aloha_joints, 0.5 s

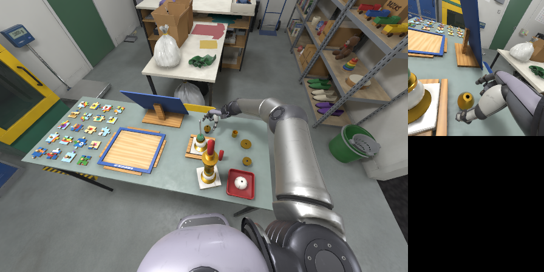R joints 94 22 32 54 19 -40 -59, 597 -76 71, -29 40 -87, 82 57 -1, 49, tips 13 -3 104, 13 81 106, 5 37 62, -8 34 55. Torso joints 820. Base. Head -5 57. Camera 122 -8 680, 55 -5 -84, -9 -100 0
[1.647, 0.377, 0.560, 0.948, 0.331, -0.704, -1.026, 0.61, 0.013, -0.003, 0.104, 0.013, 0.081, 0.106, 0.005, 0.037, 0.062, -0.008, 0.034, 0.055, 0.820, 0.000, 0.000, 0.000, -0.091, 0.988]

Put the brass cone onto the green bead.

[1.560, 0.356, 0.586, 0.882, 0.341, -0.697, -1.062, 0.28, 0.013, 0.017, 0.104, 0.013, 0.063, 0.105, 0.005, 0.037, 0.062, -0.008, 0.034, 0.055, 0.820, 0.000, 0.000, 0.000, -0.089, 0.985]
